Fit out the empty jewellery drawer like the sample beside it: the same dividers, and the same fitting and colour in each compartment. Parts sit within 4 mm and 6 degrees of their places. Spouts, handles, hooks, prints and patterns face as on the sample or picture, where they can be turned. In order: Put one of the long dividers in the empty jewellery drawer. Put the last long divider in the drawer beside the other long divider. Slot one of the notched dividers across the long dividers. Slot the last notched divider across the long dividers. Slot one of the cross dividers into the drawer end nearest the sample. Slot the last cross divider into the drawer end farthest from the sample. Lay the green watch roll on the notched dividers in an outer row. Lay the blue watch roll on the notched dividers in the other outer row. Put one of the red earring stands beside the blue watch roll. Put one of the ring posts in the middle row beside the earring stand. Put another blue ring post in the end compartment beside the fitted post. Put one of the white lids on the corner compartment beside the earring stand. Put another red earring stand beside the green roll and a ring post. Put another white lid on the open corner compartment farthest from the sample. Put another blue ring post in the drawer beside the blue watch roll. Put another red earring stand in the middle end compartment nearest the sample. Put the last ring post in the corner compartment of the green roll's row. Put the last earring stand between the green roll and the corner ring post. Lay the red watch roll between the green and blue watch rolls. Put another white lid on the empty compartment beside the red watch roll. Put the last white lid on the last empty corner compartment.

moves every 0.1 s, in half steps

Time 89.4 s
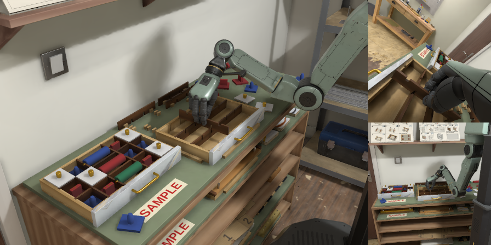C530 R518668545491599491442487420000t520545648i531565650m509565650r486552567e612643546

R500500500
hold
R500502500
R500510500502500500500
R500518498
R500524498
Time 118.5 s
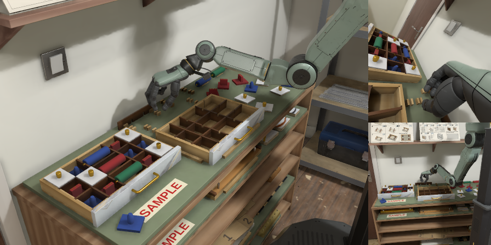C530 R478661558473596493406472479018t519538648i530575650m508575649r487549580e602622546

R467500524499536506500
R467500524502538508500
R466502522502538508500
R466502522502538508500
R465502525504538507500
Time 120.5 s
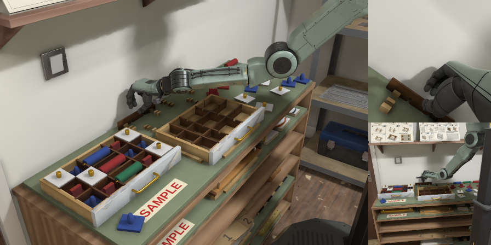C530 R454672576467591524427459554018t519538648i530575650m508575649r487549580e580609539

R502524501
R500524500t501503501i500497501m501496501
R500522500
R498512499t500504500i500495500m500495500
Rt500505500i500493500m500494500
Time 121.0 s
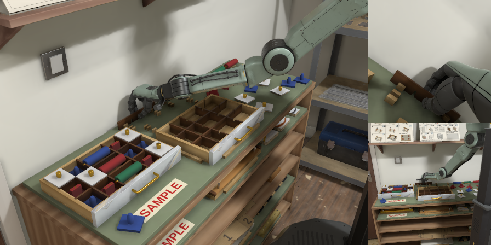C530 R454678576467591524427459554012t520540649i530572650m508571650r487549580e578606540

R502500500t500505500i500494500m500494500
Rt500505500i500494500m500495500
Rt500501499i500497499m500499499
Rt500505498i500497498m500498498r500500499
R500498502t501510497i499496498m499496498r500500497
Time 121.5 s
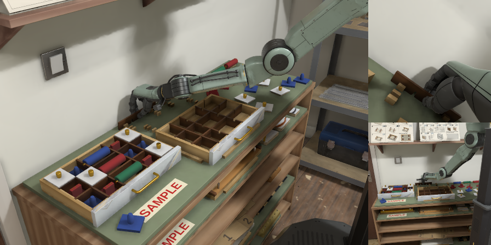C530 R455678576467591524427459554004t519543649i531566650m508567650r487549579e578607539

R500482502t502517494i498492497m499492496r500500496
R500464500t502523491i497489496m499490495
R504450501500494500500r500500497
R509444502500488498500r500500497
R517446502500484498500r500500497
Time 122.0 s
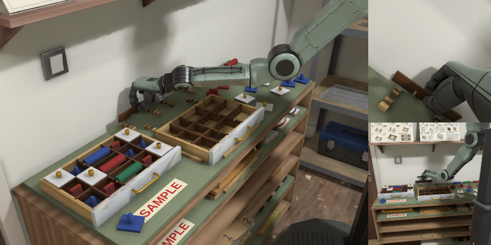C530 R455670576467591523425459552001t519546648i530565650m508565649r487549575e584612540

R529454501500480498500r500501497
R544464502497478497500
R550466504497476497500r500501497
R557476505499472494500
R565486505499470494500r500501497
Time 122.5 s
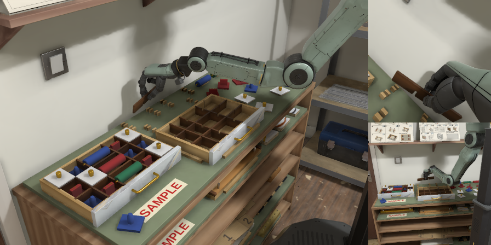C530 R468658576466593514413463533001t519546648i530565650m508565649r487550570e599621543

R569492506497468495500
R569498506497466495500
R567500506499466494500
R567502505498466492500
R565504505498466492500
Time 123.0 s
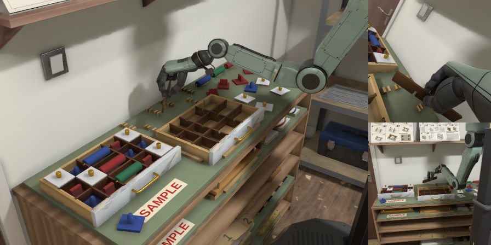C530 R487657577468595502405468505001t519546648i530565650m508565649r487551568e612627546

R563502505500466492500
R563502505500466492500
R563502505500466492500
R565504505500466492500
R565504505500466492500
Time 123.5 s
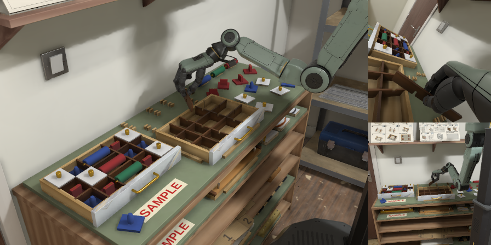C530 R505656578473596494408473473001t519546648i530565650m508565649r487551568e618628550

R565504505500466492500
R567504505500466492500
R569504504502466491500
R571504506502466491500
R576504507502466491500
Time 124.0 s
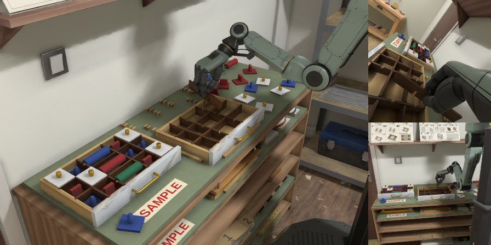C530 R524657578481598489420478444001t519546648i530565650m508565649r487551568e620628553

R579504506502466491500
R579512504502470491500
R573522503502474491500
R548532503502480493500
R521536501501488496500
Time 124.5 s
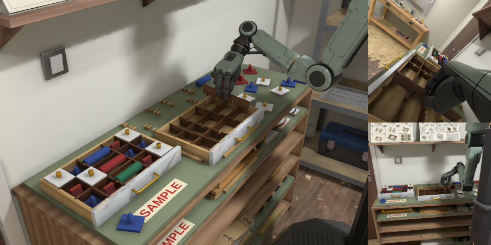C530 R543660579488598488437483424001t519546648i530565650m508565649r487551568e624629554

R506524501501494496500
R500508502
hold
hold
R502504500498496500500
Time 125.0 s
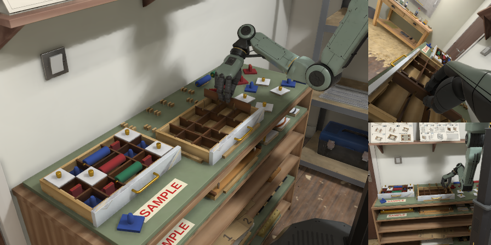C530 R544664579490599488439484422001t519546648i530565650m508565649r487551568e624629554

R502508500495494505500
R500510500497496505500
R501510498
R501506498
hold
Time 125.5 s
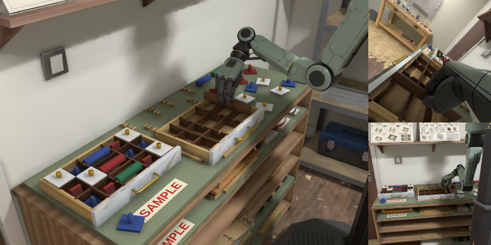C530 R544666579488598485442481421001t519546648i530565650m508565649r487551568e624629554

hold
R498500500
R498502500500498500500
R498506500
R500508498
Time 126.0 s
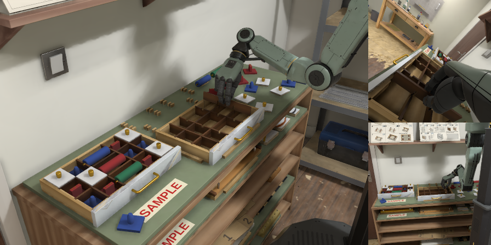C530 R544667579488598485443481420001t519546648i530565650m508565649r487551568e624629554

hold
R502502500
R500504500500500498500
R500506500497500497500
R498504500
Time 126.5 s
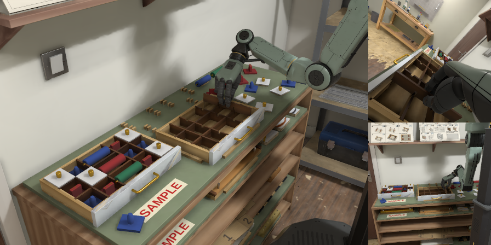C530 R544668578490598484442481420001t519546648i530565650m508565649r487551568e623628555

hold
hold
R500500500
R500502500
R500510500
R500520500498500500500
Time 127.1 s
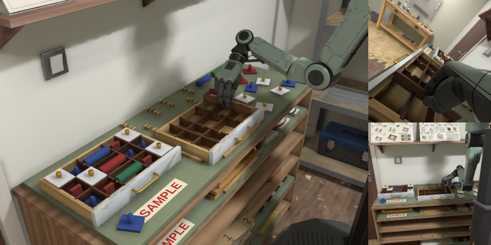C530 R544669579490598484442481421001t519546648i530565650m508565649r487551568e623628555

R500526500
R500528502
R500526500
R500524500
R500520500
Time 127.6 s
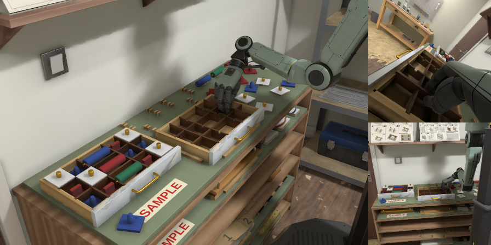C530 R544675579489598483442480421000t519546648i530565650m508565649r487551568e624628555

R500514500
R500510500
R500510500t501516495i499492497m499493498r500501500
R500506500t500505498i500497499m500498499
R500500500t500499500i499500500m500500499r500499500
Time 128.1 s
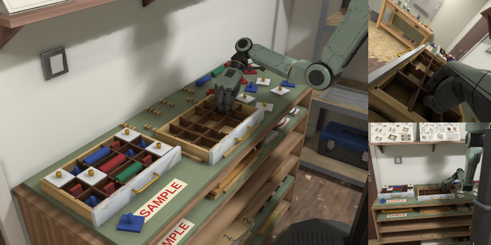C530 R544677579489598484442480421001t519546648i531566650m508566650r487552568e624628555

Ri499500500m500500499r500499500
R500500498t500499500i500500499m500500499
Rt500499500i500501500m500501500
Rt500497500i500503500m500503500
Rt500496500i500504500m500504500
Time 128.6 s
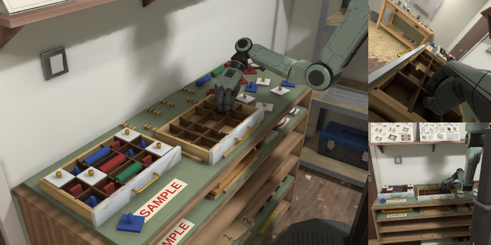C530 R544677579489598483442480421006t519543648i530568650m508568649r487551568e624629555

hold
R500496500t500499500i500503500r500499505
R500478502t501496500i500505500m500505500r500498507
R499458504t501493501i500508500m500508501r500498508
R500436516t500490501i501510500m500510501r500499506
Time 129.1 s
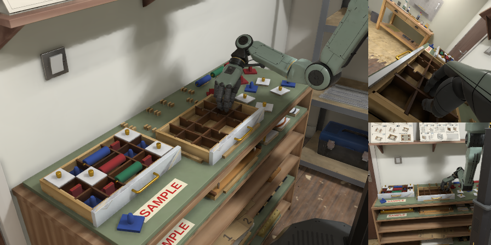C530 R544672579489598484442480421020t520537648i530575650m508576649r487548575e623628555

R501424537t500489500i501511500m500511500r500500505
R501434564
R501452588498502500500t500496500m500504500
R499474601498514500500
R499490601500526498500
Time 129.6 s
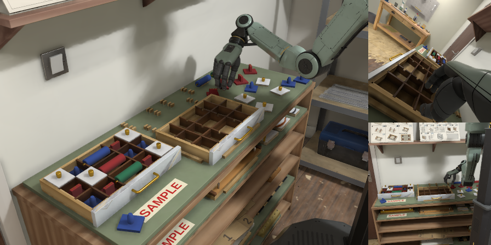C530 R544657598488598483439479424041t519526649i531586650m508586650r487548580e618622568

R502496594501534498500
R502498586504536499500
R501500580504536499500
R500502576504536499500
R501502574504538499500
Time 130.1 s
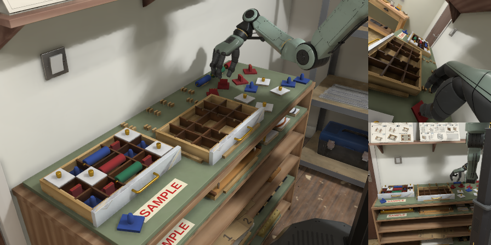C530 R544656623485598489417481447041t519526649i531586650m508586650r487548580e619619577

R500500570502538500500
R500500568502536500500
R499500566504536499500
R499500566504538499500
R499502564502538500500
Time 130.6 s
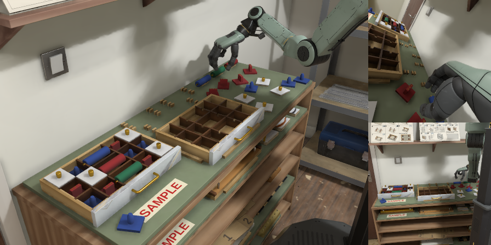C530 R544656640483598494405482476041t519526649i531586650m508586650r487548580e621617581

R499502564502536500500
R501500566502536500500
R500500568502538500500
R500502568501538498500
R498500568503536497500
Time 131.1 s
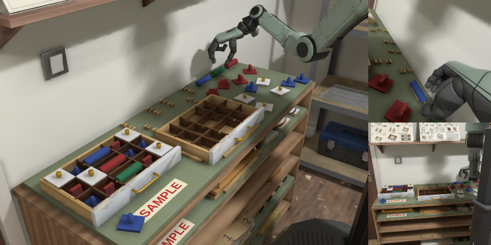C530 R544656659484599500402484510041t519526649i531586650m508586650r487548580e621614585

R498504570504536499500
R499510574502536500500
R497520575501538498500
R498538570501536498500
R497554558502532500500
